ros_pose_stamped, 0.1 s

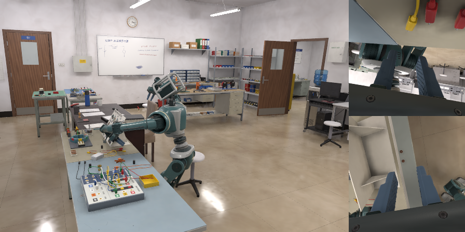R 385 -327 401, 44 0 -90, -65 -69 -32, 30. L 421 135 72, -72 -26 -64, 34 -94 0, 30. Base. Camera -714 2009 846, 33 -92 -23, -94 -34 2
right_pose: {position: {x: 0.3855, y: -0.3272, z: 0.4012}, orientation: {x: -0.897, y: 0.382, z: -0.204, w: 0.090}}
right_gripper: {position: 0.0297}
left_pose: {position: {x: 0.4211, y: 0.1348, z: 0.0716}, orientation: {x: 0.893, y: 0.157, z: -0.415, w: 0.074}}
left_gripper: {position: 0.0297}
base: {forward: 0.0000, left: 0.0000, turn_left: 0.000}

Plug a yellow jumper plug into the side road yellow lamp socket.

right_pose: {position: {x: 0.3854, y: -0.3273, z: 0.4016}, orientation: {x: -0.897, y: 0.382, z: -0.204, w: 0.090}}
left_pose: {position: {x: 0.4178, y: 0.1332, z: 0.0434}, orientation: {x: 0.894, y: 0.158, z: -0.413, w: 0.074}}
base: {forward: -0.0002, left: 0.0001, turn_left: 0.000}
